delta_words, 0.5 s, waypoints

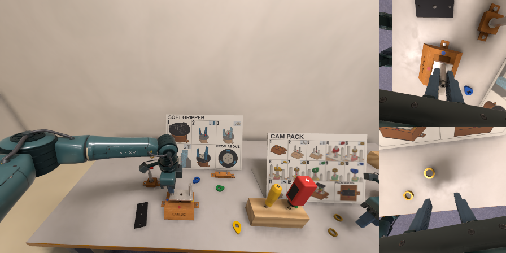R 615 524 236, 1 100 0, 100 -1 9, 45. L -71 482 340, 1 100 1, 2 -1 100, 14. Base. Head 3 31. Camera 595, 0 51 86, 100 0 0

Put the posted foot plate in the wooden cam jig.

R right 0 L left 8 down 23 near 6 tipaway 4 tipright 3 close 7 B500500500
